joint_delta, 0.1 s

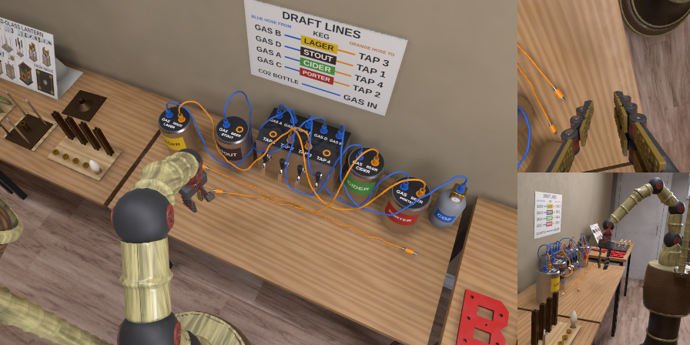R joints -24 1 42 95 10 37 -57, 495 240 981, 4 13 -99, -96 28 0, 32. Torso joints 249. Base. Camera -8 -294 2242, 46 26 -85, 41 -91 -6

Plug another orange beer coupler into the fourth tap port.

R490576526438543482278500 B500500500
